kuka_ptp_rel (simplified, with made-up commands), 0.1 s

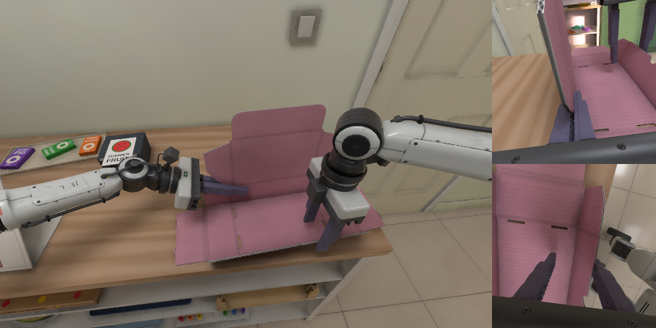R joints 84 36 -92 107 88 -87 -35, 408 -123 51, -7 2 -100, -96 -28 6, 62. L joints 54 51 -78 93 -44 31 -77, 509 54 52, 24 -89 -39, -96 -28 4, 3. Torso joints 392. Base. Head 6 45. Camera 151 8 504, 71 7 -70, 10 -99 0

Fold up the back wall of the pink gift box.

R: PTP_REL {A1 0.31, A2 3.39, A3 2.26, A4 0.45, A5 1.61, A6 1.27, A7 -3.14}
L: GRIP(0.2)
